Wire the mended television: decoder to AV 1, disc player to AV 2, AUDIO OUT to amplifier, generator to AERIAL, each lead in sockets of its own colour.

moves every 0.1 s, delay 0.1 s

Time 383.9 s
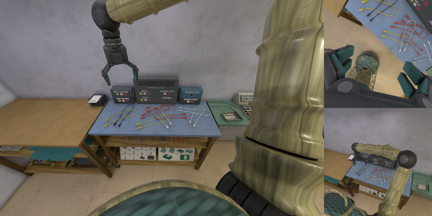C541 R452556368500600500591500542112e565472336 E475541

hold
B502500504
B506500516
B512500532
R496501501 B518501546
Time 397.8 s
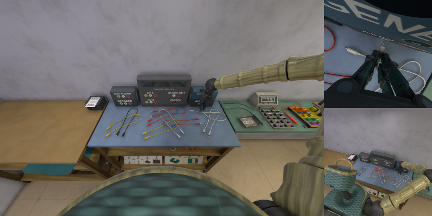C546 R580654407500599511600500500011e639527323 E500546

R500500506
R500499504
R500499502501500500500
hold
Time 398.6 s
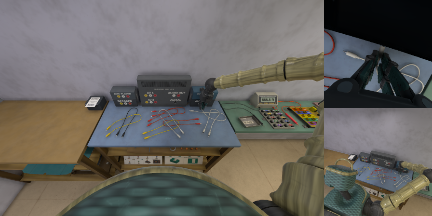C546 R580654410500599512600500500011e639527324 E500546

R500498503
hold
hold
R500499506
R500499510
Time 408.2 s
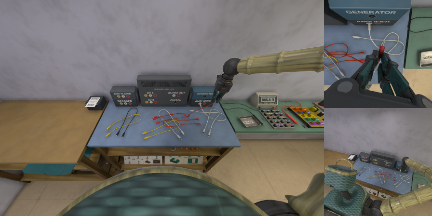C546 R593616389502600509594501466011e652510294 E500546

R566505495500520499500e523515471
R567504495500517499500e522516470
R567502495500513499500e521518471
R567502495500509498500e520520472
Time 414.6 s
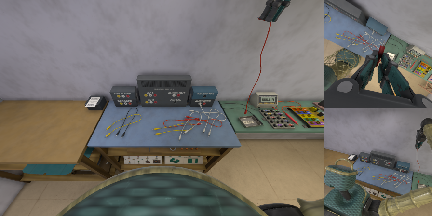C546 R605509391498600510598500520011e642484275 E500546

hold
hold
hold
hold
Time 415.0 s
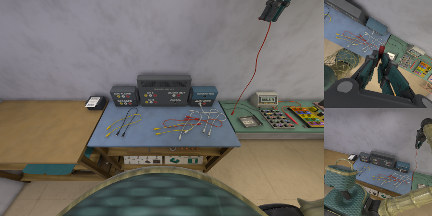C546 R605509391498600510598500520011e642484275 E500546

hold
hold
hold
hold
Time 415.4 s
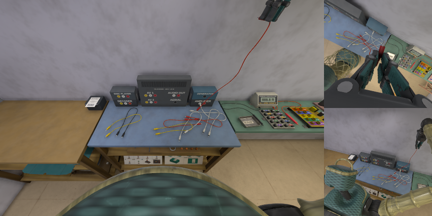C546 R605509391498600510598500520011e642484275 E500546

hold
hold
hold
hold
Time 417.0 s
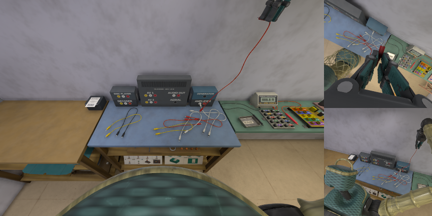C546 R605509391498600510598500520011e642484275 E500546

hold
hold
hold
hold
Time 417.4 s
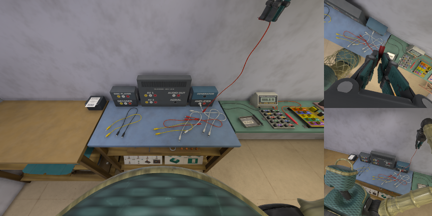C546 R605509391498600510598500520011e642484275 E500546

hold
hold
hold
hold
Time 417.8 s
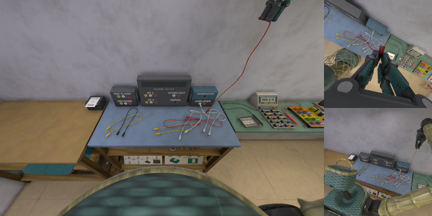C546 R605509391498600510598500520011e642484275 E500546

hold
hold
hold
hold
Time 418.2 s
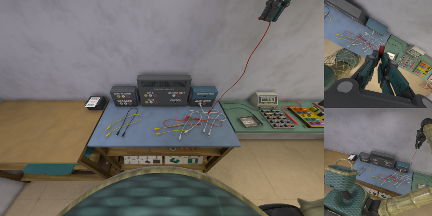C546 R605509391498600510598500520011e642484275 E500546

hold
hold
hold
hold
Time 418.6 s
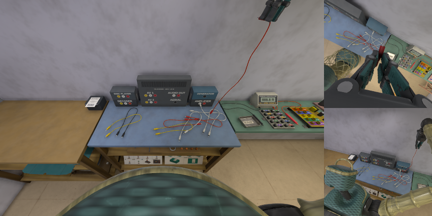C546 R605509391498600510598500520011e642484275 E500546

R487501503
R472503506500501500500e489494509
R453504510500502499500e481489515
R439505512500503500500e473485519
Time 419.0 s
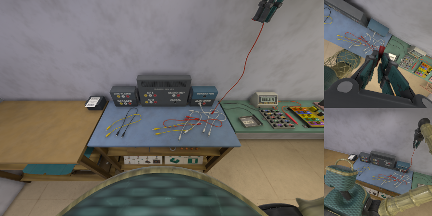C546 R594510393498600510598500519011e637482279 E500546

R430506514501503500500e467482522
R428508514501503501500e464484524
R428510514501503501500e462485524
R428513514500503501500e460487525
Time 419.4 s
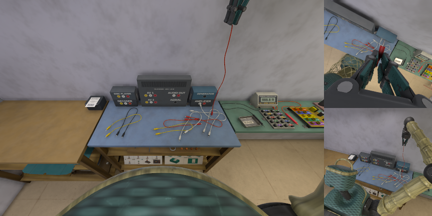C546 R568513398499599510599499515011e625476286 E500546

R428516512501503501500e460488524
R429522509501503501500e461490523
R432527505501503501500e463493522
R435533503501503501500e464495521
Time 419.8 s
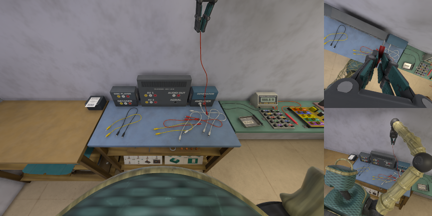C546 R538521403500599510599499510011e608471296 E500546

R438540500501504501500e465497520
R440545498501504501500e466499519
R444548495501503501500e466501519
R447549494501503501500e466502519
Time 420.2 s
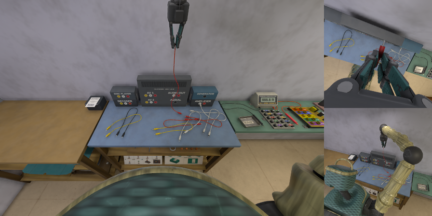C546 R508542403500599511600499504011e588469307 E500546

R450549494500503501500e465503519
R451550494500503501500e464505520
R455551495e465508520
R460552495e467510520
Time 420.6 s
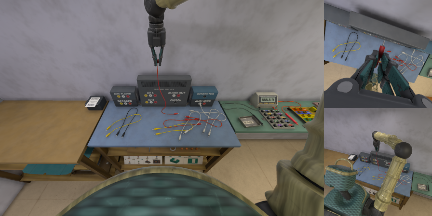C546 R488563400500599511600500500011e572471316 E500546

R463552495e468512520
R464553495e467514521
R464554495501500500500e465517521
R464554496
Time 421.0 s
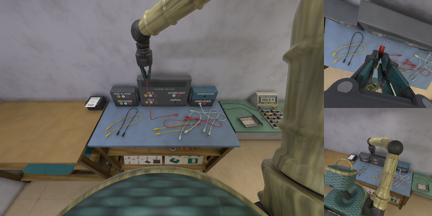C546 R474583398500599511600500500011e561475322 E500546

R465554496
R465554496e461522519
R464554496e461526519
R464554496e460527518
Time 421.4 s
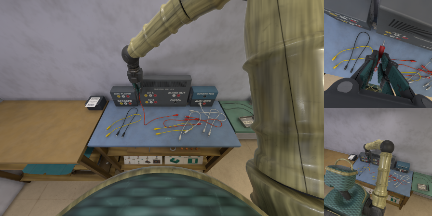C546 R456609396501599512600499500011e539487333 E500546

R465553496e459529516
R465553496e458531514
R465553497e458534513
R466554498e459536512
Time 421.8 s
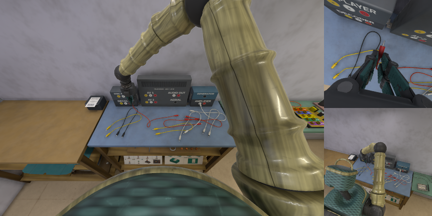C546 R443630395501599512600499500011e526497338 E500546

R472550503e466537512
R480543508e481539516
R490532513e498535518
R497522514e503526514
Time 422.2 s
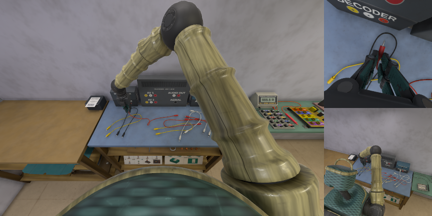C546 R432651397501599512600499500011e512517346 E500546

R501511509
hold
hold
hold
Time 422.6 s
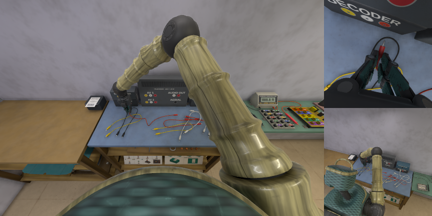C546 R432654399500599512600500500011e513520348 E500546

hold
hold
R500499500
hold
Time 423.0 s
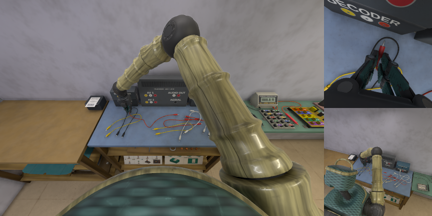C546 R432654399500599512600500500011e513520348 E500546

R501500501
hold
hold
hold
R495499506
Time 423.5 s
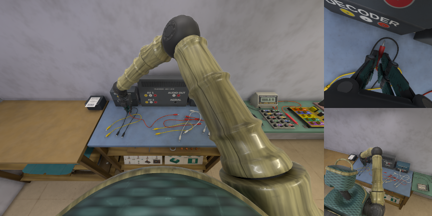C546 R432654399500599512600500500011e513520348 E500546

R491498512
R492499515
R495500514
R498499511
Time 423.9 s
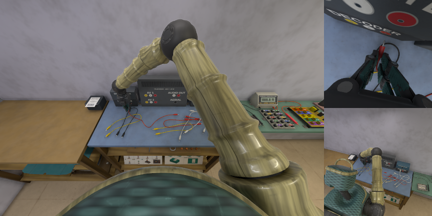C546 R430654404500599512600500500011e512523349 E500546

R499499509
R500500507501500500500
R500500506
R500499505
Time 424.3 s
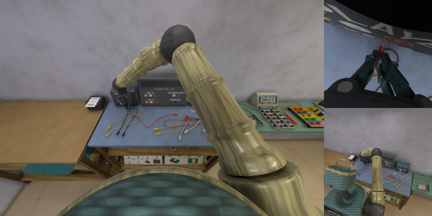C546 R429654408501599512600499500011e511526350 E500546

hold
hold
hold
R500499506502500501500
R500499511503500501500
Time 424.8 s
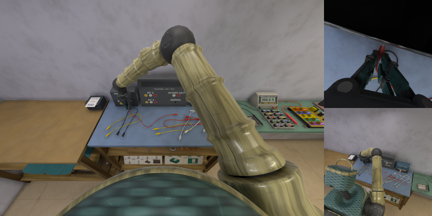C546 R429654409500599512600500500011e511526350 E500546

R500499514503500500500
R500499516503500500500
R500499514
R500499513e501501501
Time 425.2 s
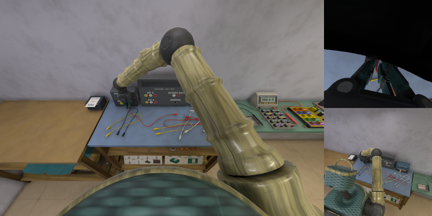C545 R429654411501599512600499500011e511528351 E500546

R500499508503499501500
R500499503501499501500
R500499502
hold
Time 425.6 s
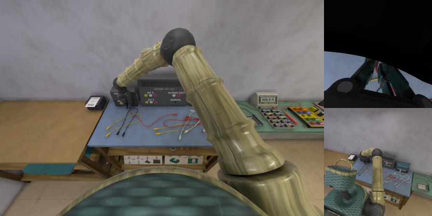C546 R429654410500599511600500500011e512528351 E500546

hold
R500499503501500500515
hold
hold
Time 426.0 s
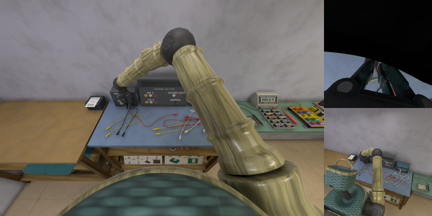C546 R429653411500599512600500500023e512527351 E500546

R500500500
R500495498
R501485494
R512480490500496500500
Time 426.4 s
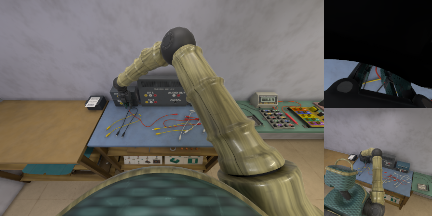C546 R429653411500599512600500500026e512527350 E500546

R532484487500490500500e533475500
R551492488499484500500e550477504
R561498489499481500500e559482506
R565501490499479500500e563487505
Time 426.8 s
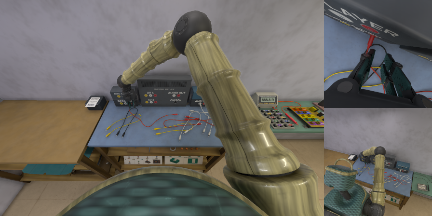C546 R444647405498599513598500517026e531515350 E500546

R565501491499479500500e565490503
R567501492499479499500e566494502
R567502493499479499500
R567503492498479499500
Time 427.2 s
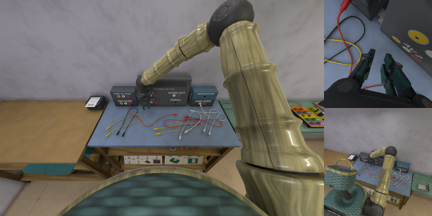C546 R469647402495599511590500543026e552512351 E500546

R566502492498479499500e568504494
R566501493499479499500e570506490
R567502493499479499500e569508487
R566502492499479499500e567509483
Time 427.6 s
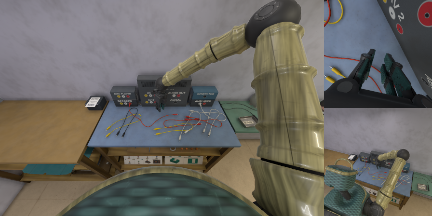C546 R498648399492599508572500569026e581512348 E500546

R565502492499479500500e565510480
R564502493500479499500e561512478
R561503493500480499500e556513477
R551505494499484499500e546513479
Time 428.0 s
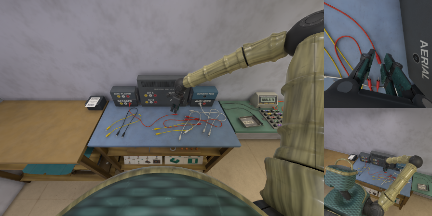C546 R526649396491599505547500588026e609517340 E500546

R536504496499488499500
R520502498500493499500
R507500499
hold
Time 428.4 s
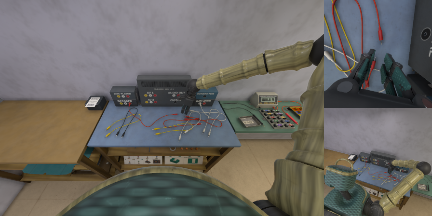C546 R544651394491600503529500596026e624521332 E500546

hold
hold
R495508501500501500494
R490517501500503500500
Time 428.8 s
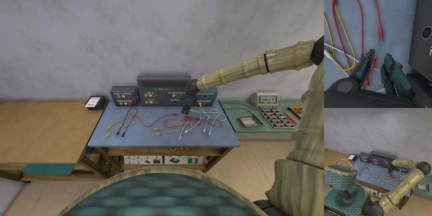C546 R544651394491600503529500596026e624521333 E500546

R490521500500503500500
R493520500500502501500e493510510
R497517499e497511507
R499513500500501500500e498508505
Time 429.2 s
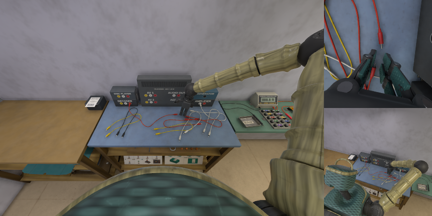C546 R540660394490599503533500594020e619525338 E500546

R500508500e498504503
hold
hold
R499501500500500501480
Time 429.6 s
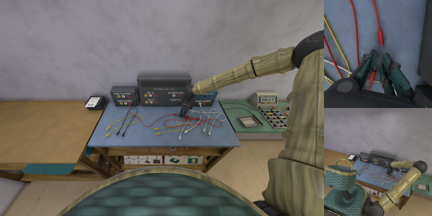C546 R540662394491600503533500594020e619526339 E500546

hold
hold
R500500500
R497497503500498500500
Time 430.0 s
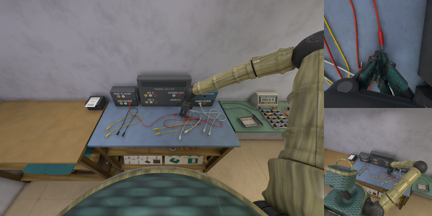C546 R540662394490599503533500594002e619526339 E500546

R492492508500495500500
R486491515500491500500
R480494521500487499500
R480499521500487499500
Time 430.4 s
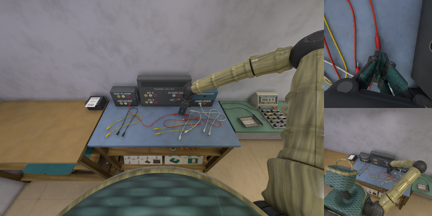C546 R537660398490599502526500596002e617527340 E500546

R484506516500491500500
R492507509501495500500
R497504503e500507503
Re503503500
